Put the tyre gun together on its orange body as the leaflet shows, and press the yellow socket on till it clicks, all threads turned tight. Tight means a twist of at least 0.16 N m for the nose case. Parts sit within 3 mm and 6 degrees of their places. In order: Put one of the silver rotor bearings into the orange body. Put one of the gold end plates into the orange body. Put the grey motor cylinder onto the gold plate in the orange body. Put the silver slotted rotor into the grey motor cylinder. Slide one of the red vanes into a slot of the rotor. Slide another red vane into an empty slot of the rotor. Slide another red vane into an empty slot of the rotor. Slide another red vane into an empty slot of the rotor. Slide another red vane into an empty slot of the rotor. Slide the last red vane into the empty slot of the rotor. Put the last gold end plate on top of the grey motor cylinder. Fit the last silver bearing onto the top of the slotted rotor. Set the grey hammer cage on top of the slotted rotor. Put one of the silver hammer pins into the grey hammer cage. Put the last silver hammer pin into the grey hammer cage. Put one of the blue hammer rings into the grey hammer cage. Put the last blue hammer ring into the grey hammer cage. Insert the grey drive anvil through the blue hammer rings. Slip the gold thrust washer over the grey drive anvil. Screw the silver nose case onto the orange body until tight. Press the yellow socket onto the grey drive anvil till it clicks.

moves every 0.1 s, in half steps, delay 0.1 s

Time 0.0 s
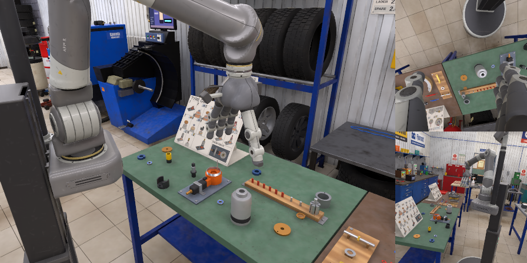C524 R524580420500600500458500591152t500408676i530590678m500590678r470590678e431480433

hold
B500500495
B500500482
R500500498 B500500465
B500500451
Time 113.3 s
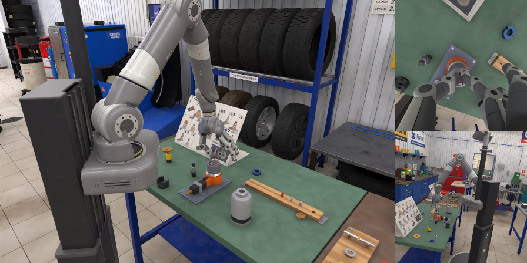C524 R518651535511599496595488472000t500488676i530595676m500509678r470595676e489499488

R500502500
hold
hold
R500506500
R500512500t500507497m500488495
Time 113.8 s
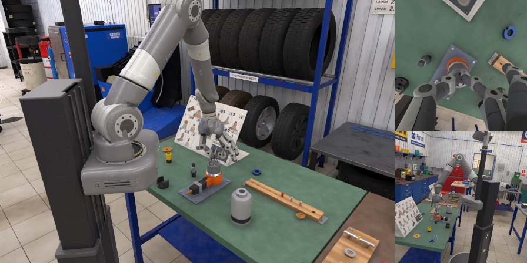C524 R518652535511599496595488472000t500488676i530595676m500509678r470595676e489500488

Rt500503499m500496498
Rt500499500m500501500
Rt500498500m500502500
Rt500496500m500503500
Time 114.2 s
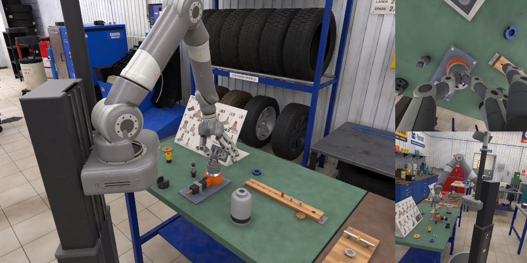C524 R518653535511599496595488472000t500487676i530595676m500511679r470595676e490501489

Rt500496500m500503500
Rt500495500i500514492m500505500r500514493
Rt500497500i500519489r500517491
Ri500519488r500517490
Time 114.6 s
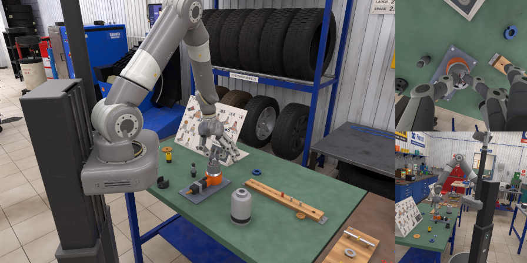C524 R518653535511599496595488472009t500483676i530602673m500515678r470602673e490501489

Rt500499500i500516489r500516489
Ri500511491r500513490
R500494500i500507494r500509493
R500488500r500505496
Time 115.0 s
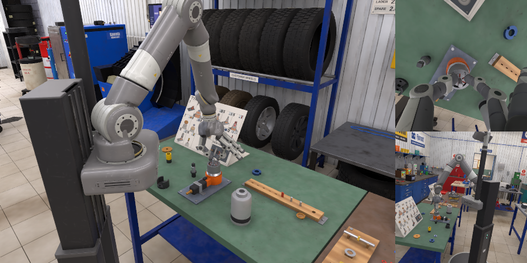C524 R518653535511599496595488472012t500482676i530622660m500517678r470621660e490501489

R500482498i500503497
R500478498i500503497
R500480500i500503497
R500484500i500503497
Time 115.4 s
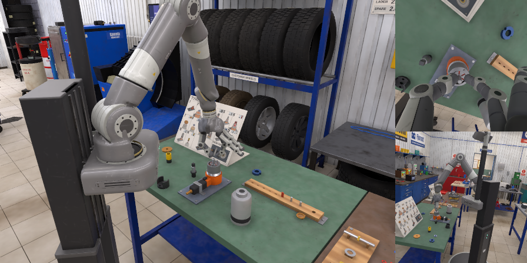C524 R518649535511599496595488472012t500481676i530619662m500517678r470625657e489499487

R500490500i500506494
hold
Ri500507494
hold
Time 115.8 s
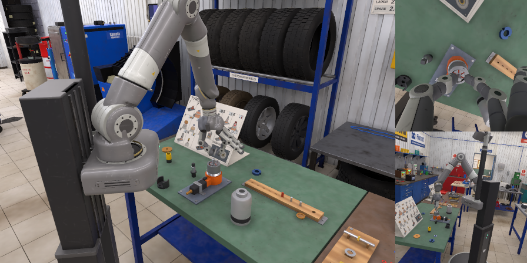C524 R518647535511599496595488472012t500481676i530619662m500517678r470625657e488497486

R502500498t500499500m500501500
R512494493500496500500
R527488483500490500500
R549490470500484500500
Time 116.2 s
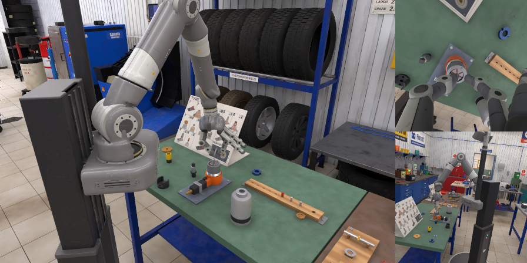C524 R520646534511599496596488474013t500481676i530624657m500517678r470625657e488497485

R570498459502476502500
R584506450502468502500
R591510446500464500500
R591514444500462500500
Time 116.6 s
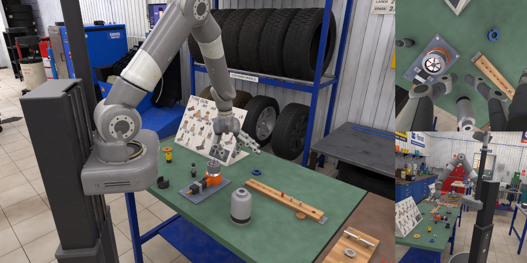C524 R536646525511599499599489495014t500481676i530624657m500518679r470625657e495498476

R591516446500460500500
R591520446500458500500e559534437
R589522446500458500500
R591526446500458500500
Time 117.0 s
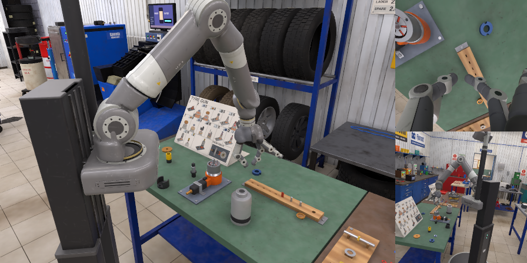C524 R556650513510599502596490526014t500481676i530624657m500518679r470625657e508504464

R588530448500458500500
R586538450500460500500
R582544450500464500500
R568546459500470500500
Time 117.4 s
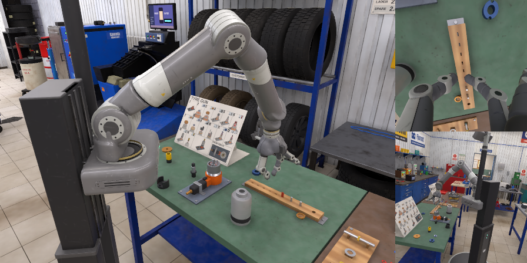C524 R576658501508600505583491555014t500481676i530624657m500518679r470625657e520516451

R549546470500476498500
R527538483500486498500
R512528495500492498500
R504514498
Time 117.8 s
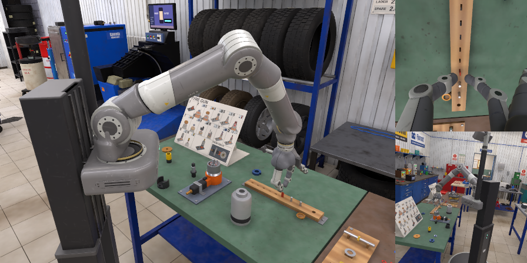C524 R585667495506600506573491567014t500481676i530624657m500518679r470625657e527528444

hold
hold
hold
hold
R500510500
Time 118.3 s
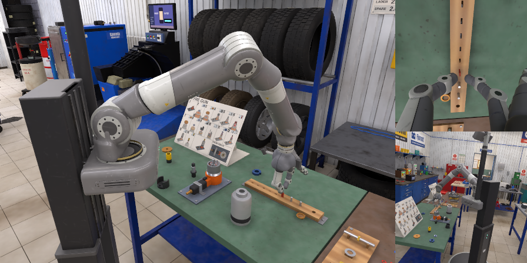C524 R585669495507600506572490568014t500481676i530624657m500518679r470625657e528530445

R502520498502500500500
R502522498
R502518498
R498514500
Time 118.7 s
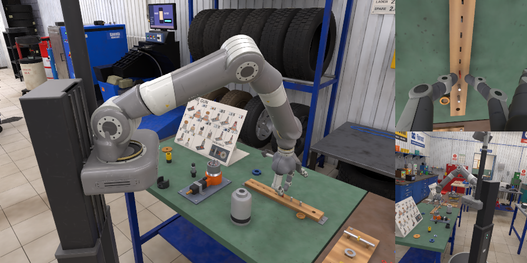C524 R586672495507600507572490568014t500481676i530624657m500518679r470625657e529532444

R498512500
R500508500
R500504500
R500502500
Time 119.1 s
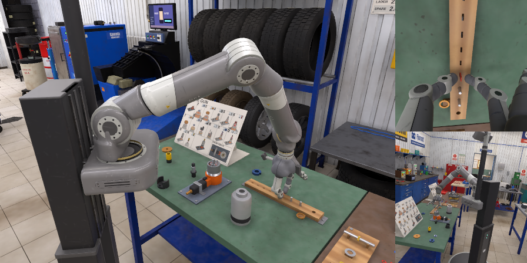C524 R586675495507600507573490568014t500481676i530624657m500518679r470625657e530534445

hold
Rt500504500m500495500
Rt500505500m500494500
Rt500505500m500494500
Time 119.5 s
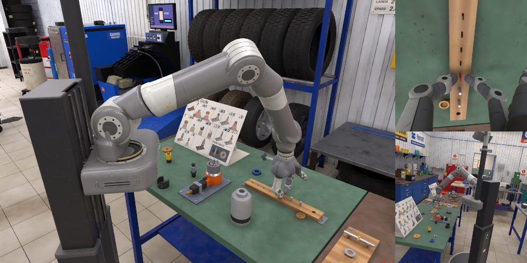C524 R586675495507599507572490568012t500481676i530624657m500517679r470625657e530534445

Rt500505500m500494499
Rt500505500m500494499
Rt500505500
Rt500502499m500496498
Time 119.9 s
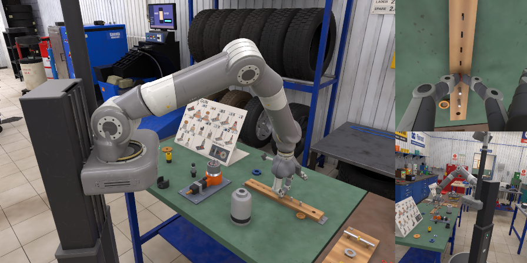C524 R586675495507599507572490568000t500487676i530624657m500510678r470625657e530534445

Rt500506497i500497503m500489495r500497503
Rt500509495i500493506m500484492r500492506
Ri500491508m500484492r500491508
Rt500510496i500492506m500484493r500492506
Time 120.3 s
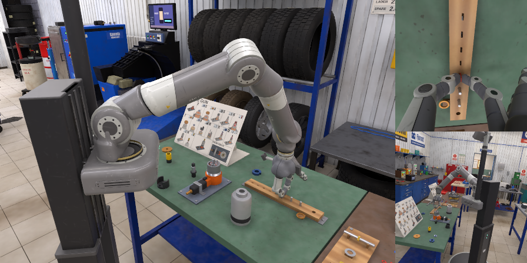C524 R586675495507599507572490568000t500488676i530622660m500509678r470621660e530534445

Ri500491506r500492506
Ri500494504r500492505
R500496500r500492505
R500494500i500502499r500492505
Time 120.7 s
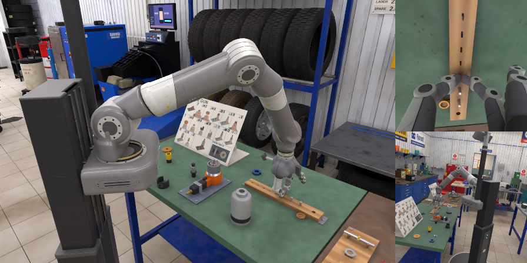C524 R586675495507599507572490568000t500488676i530606671m500509678r470611668e530534445

R500490500r500492505
R500486500
R500484500
R498480500
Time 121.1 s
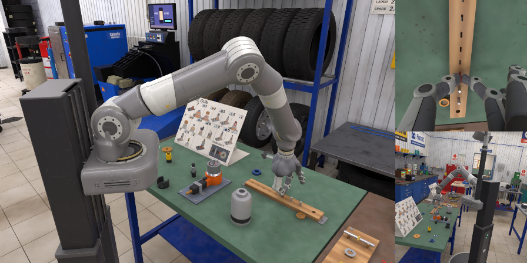C524 R586673495507599507572490568000t500488676i530607671m500509678r470601674e529533445

R500474500e492486490
R500470498e492484490
R500470498e490482494
R500472500e492484496
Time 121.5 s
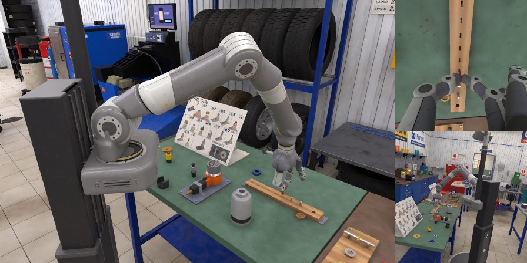C524 R586667495507599507572490568000t500488676i530607671m500509678r470600674e528529443

R500484500e494490498
R500494500e498498500
Re500502500
hold
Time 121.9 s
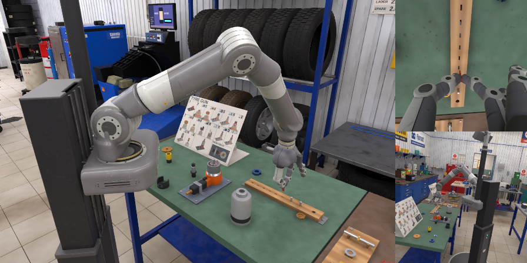C524 R586663495507599507572490568000t500488676i530607671m500509678r470600674e526527443

R498498500
R494486504500504500500
R484472507500510500500
R463462516500516500500
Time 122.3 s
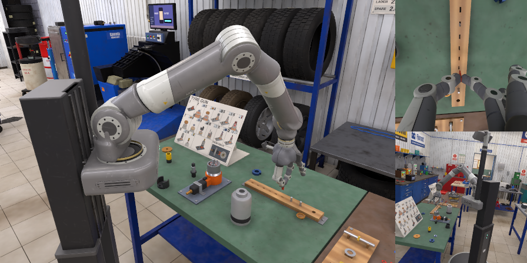C524 R585661495507599507574490566000t500488676i530607671m500509678r470600674e526526443

R441460527502524502500
R424462535502532502500
R414468538502536502500
R408472540502538502500e454446538
